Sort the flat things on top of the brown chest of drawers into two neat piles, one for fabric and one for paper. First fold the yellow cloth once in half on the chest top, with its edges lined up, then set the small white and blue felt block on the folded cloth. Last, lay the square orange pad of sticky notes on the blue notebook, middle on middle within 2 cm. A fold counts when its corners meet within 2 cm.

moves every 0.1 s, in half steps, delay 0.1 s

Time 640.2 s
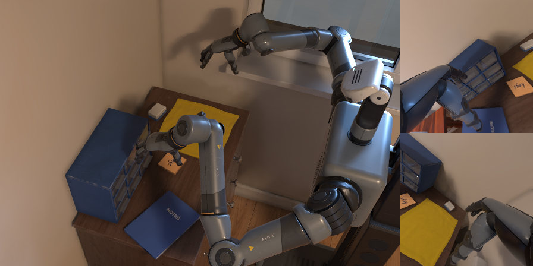C550 R522782564500600500405500531096t517487622i529606624m506607625r482607621e624767587 L475789468500600500595500469096t517513622i529394623m506393625r482393621e524793391

hold
R500494500 L500494500
R500482500e500482500 L500482500e500482500
R500468500e502466499 L500466500e502466499
R502454499e500454500 L502454499e500454500
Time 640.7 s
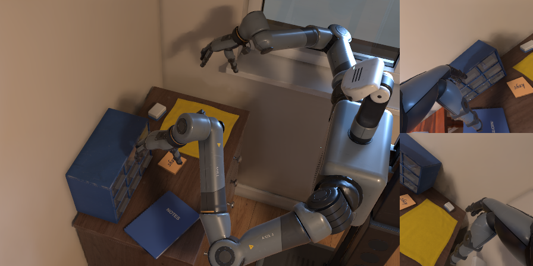C550 R521779564500600500405501531096t517487622i529606624m506607625r482607621e624765587 L475786468500600500595500469096t517513622i529394623m506393625r482393621e523791391

R502446499e498454501 L502446499e496452502
R500452500e498458501 L500452500e497458503
R500460500e498462501 L500460500e500462500
R500462500e500462500 L500464500e502462499
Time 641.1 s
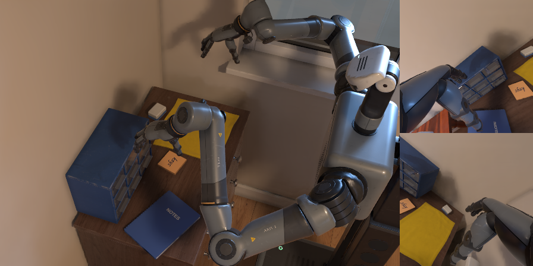C550 R521767564501600500405501531096t517487622i529606624m506607625r482607621e624753587 L475774468500600500595500469096t517513622i529394623m506393625r482393621e523779392

R500458500e500458500 L500458500e500458500
R500460500e500458500 L500462500e502460499
R500474500e504464500 L499474498e504466494
R500490500
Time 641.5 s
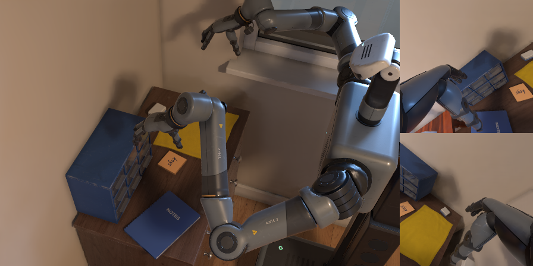C550 R521760564500600500405500531096t517487622i529606623m506607625r482607621e624746587 L475767468500600500595500469096t517513622i529394623m506393625r482393621e523772392

hold
hold
hold
hold
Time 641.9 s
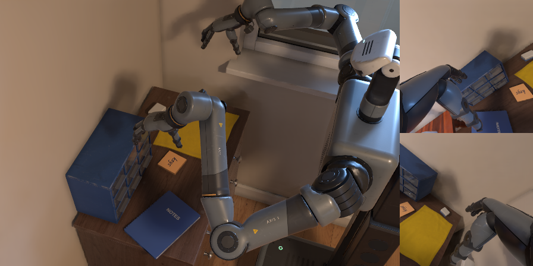C550 R521759564500600500405501531096t517487622i529606623m506607625r482607621e624744587 L475767468500600500595500469096t517513622i529394623m506393625r482393621e524770391

R497508503t500503501i500497501m500497500r500497500 L504508520t500497501i500503501m500503500r500503500
R493518509t500508502i499492501m500491500r501491500 L505522543t500492502i499508501m500509500r501509500
R490528517t500511501i499489501m500488500r501488500 L504534563t500489501i499511501m500512500r501512500
R488534522500498500500t500511501i499488500m500488500r501489500 L506542578500502500500t500489501i499512500m500512500r501512500
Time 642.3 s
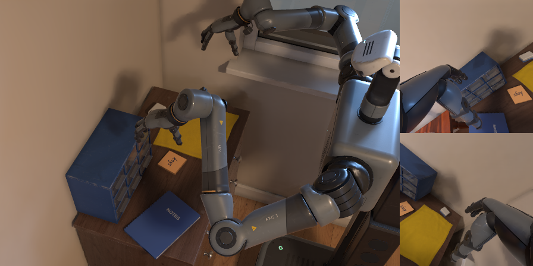C550 R520762565500600500405500531091t517493623i528599625m506601625r483600621e624745587 L475770474500600500595500469091t517507623i528401625m506399625r483399621e523771394

R486540523t500511500i499489500m500488500r501488500 L506546588t500489500i499511500m500512500r501512500
R483542522t500511500i499489500m500488500r501488500 L508550592502502499500t500489500i499511500m500512500r501512500
R482544525t500511500i499488500m500488500r501488500 L508550594t500489500i499512500m500512500r501512500
R482546525500498500500t500511500i499489500m500488500r501488500 L506554593503502501500t500489500i499511500m500512500r501512500
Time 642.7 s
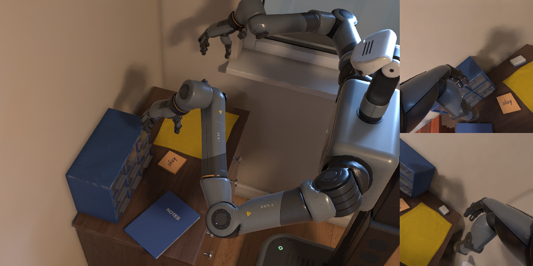C550 R517772571501600500405501530058t517509624i527583625m506583625r484583621e624749587 L477782496501600500595499467058t517491624i527417625m506417625r484417621e522773410

R477554523t500510500i500495500m500495500r500495500 L503558592t500490500i500505500m500505500r500505500
R472562522t500508500i500495500m500495500r500495500 L501564586503502501500t500493500i500505500m500505500r500505500
R465572521503498501500t500506499i500494499m500497499 L496568580t500494499i500506499m500503499
R458582519t500499500i500498500m500498500 L491576573503502501500t500501500i500502500m500502500r500502500
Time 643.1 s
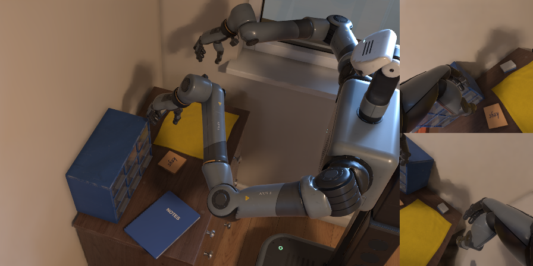C550 R512783576501600500404501529041t517518624i526576625m506576625r485576621e622754586 L477794513501600500594499466041t517482624i526424625m506424625r485424621e523774420

R453590517t500503500i500498500m500499500 L487578562t500497500i500502500m500501500e514504544
R450594516t500499500i500501500 L481578549504502500500t499500500i500499500e513504536
R449596512501498502500 L478574537t500499500
R449594508t500499500i500501500 L478572526i500499500
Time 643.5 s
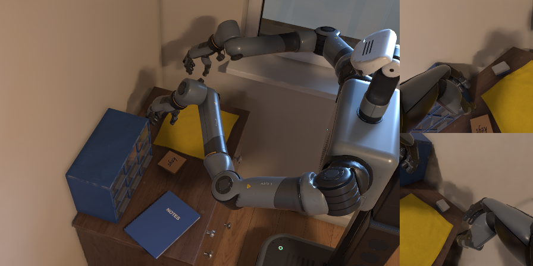C550 R501803579501600500404501528038t517520624i526573625m506575624r485574621e615764584 L473811526501600502594499465037t517480624i526427624m506426624r485426621e526775431

R448594506 L479572522
R450592505500498500500 L480568519503502501500
R455582506 L481560517
R461568505 L481552512
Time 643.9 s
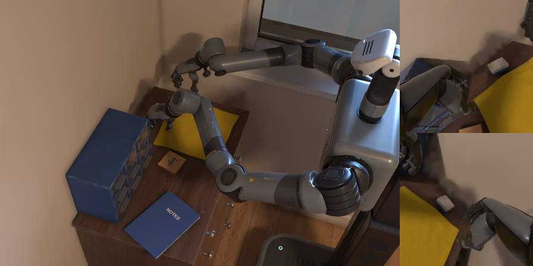C550 R489826581501600500403501526039t517519624i526574625m506574624r485574621e602775576 L469827531501600502593500464038t517480624i526426625m506426624r485425621e531776440

R471550503 L487540510502500499500
R482534503 L492526508
R490516502 L497512503
R498504501501500502500
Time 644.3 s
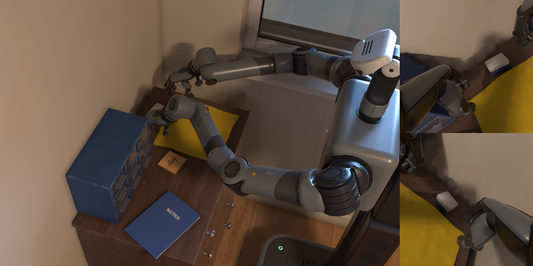C550 R484834581501600500403501526039t517519624i526574625m506574624r485574621e598778573 L466834533502600503593499464038t517480624i526426625m506426624r485425621e534776444

hold
hold
hold
hold
R499508498 L499508498
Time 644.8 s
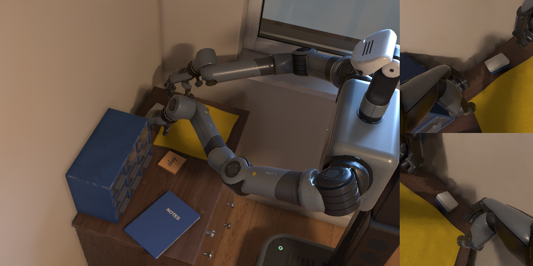C550 R484834582500600500403500526039t517519624i526574625m506574624r485574621e598778572 L466834533501600503593500464038t517480624i526426625m506426624r485425621e534776444

R499522498 L499524498
R501536497 L499538498
R500544496 L500546500
R501542497 L499544498
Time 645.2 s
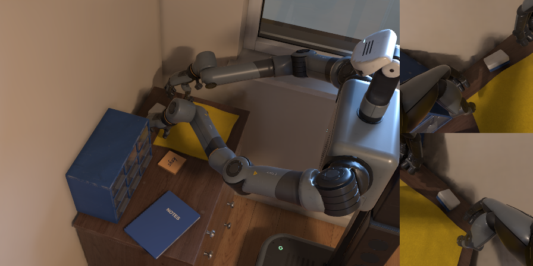C550 R484840581500600500403500526039t517519624i526574625m506574624r485574621e597781570 L466840533502600503593500464038t517480624i526426625m506426624r485425621e536777447

R500534500 L500536500
R500524500 L500524500
R502520499t500501500 L501518497
R500518500 L497516499
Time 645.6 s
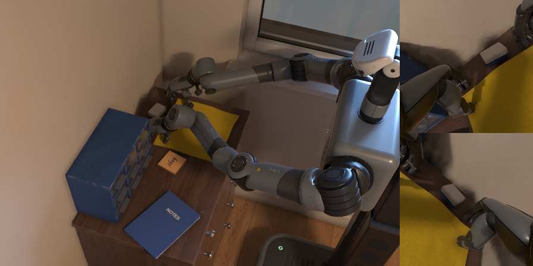C550 R484844581500600501403500526039t517519623i526574625m506574624r485574621e596782569 L466845533501600503593500464037t516480623i526426625m506426624r485425621e538777450

R499516503 L496514502t500503500
R499514503 L496512500
L497512499
Lt501502501
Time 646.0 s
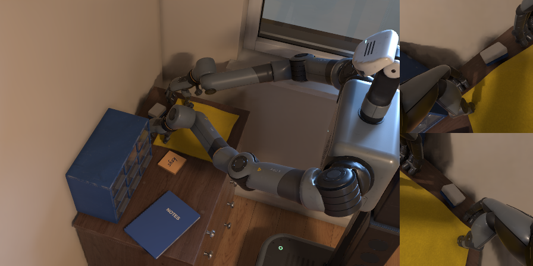C550 R484844581500600500403500526039t516519623i526574625m506574624r485574621e596782569 L466845533502600503593500464037t517480623i526426625m506426624r485425621e538777450

hold
Rt501500501 Lt500503501
Lt500503501
hold
R503514501t501505500i500495500m500495500r500495500 L500512500t500497500i500505500m500505500r500505500
R504514500t501506500 L502512499t500496500
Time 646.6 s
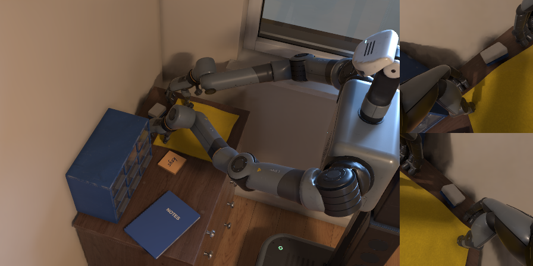C550 R484844581500600500403500526037t516520624i526573625m506573624r485573621e596782569 L467845533502600503593500464036t517479623i526427625m506427624r485427621e538778449

R506514500i500495500m500495500r500495500 L503512497t500496500i500505500m500505500r500505500e492504486
R506514500t500505500i500495500m500495500r500494500 L503512497t501497500i500505500m500505500r500505500e489502483
R504514500t500505500i500495500m500495500r500494500 L503512497t501497500i500505500m500505500r500505500
R504514500t501505500i500495500m500495500r501494500 L503512497t500497500i500505500m500505500r500505500
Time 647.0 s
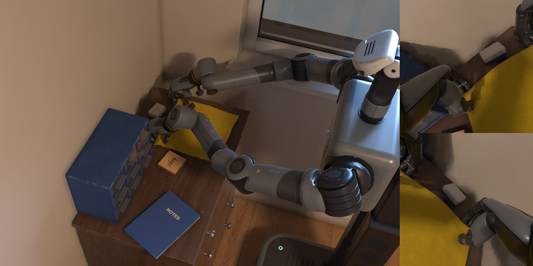C550 R486844580500600500403500526025t516525624i525566625m506566624r486566621e598783569 L468845532501600503593500464024t517474623i525434625m506434624r486434621e536778446

R507514501t501505500i500495500m500495500r501494500 L504510498i500505500m500505500r500505500
R507514501t501506500i500495500m500495500r501494500 L504510498t500498501i500505500m500505500r500505500
R504514500t500505500i500495500m500495500r501494500 L503510497t500498501i500505500m500505500r500505500
R504514500t500506500i500495500m500495500r501494500 L503510497t501498501i500505500m500505500r500505500
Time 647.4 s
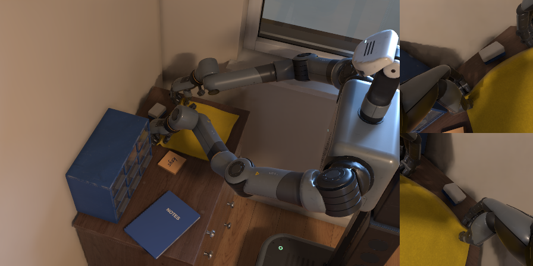C550 R487844580500600500403500526014t516530624i525560625m506560625r486558621e599783570 L469845532501600503593500464013t517469623i525440625m506440625r486440621e536779445

R507514501t500506500i499495500m500495500r501494500 L503512497t500497501i500505500m500505500r500505500
R507514501t501507500i499494500m500495500r501494499 L504512498t500497501i499506500m500505500r500505500
R505514502t501507500i499494500m500495500r501494499 L504512498t500497500i499506500m500505500r500506500
R503514503t501507500i499493500m500494500r500495500 Lt500496500i499507499m500506499r501506500
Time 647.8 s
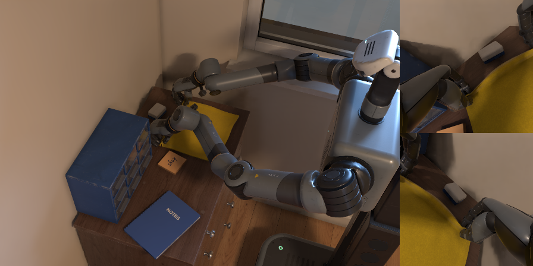C550 R488844580500600500403500526004t516535624i524555626m506555625r487551621e600783570 L470845531501600503593500464003t517464624i524445626m506445625r487446621e535780443

R503510501t500502499i499492498m500494499 L501506497t500496500i499508498m500506499r501506500
R504500500m500493499 L501496497t500499500i500505499m500507499
R513486499500500500500t502520494i499489496m500494497 L509482496t501492498i499507498m500504498
R524468495501500502500t504535486i499483493m500492495 L522468491501500502500t503476491i499516494m500508495
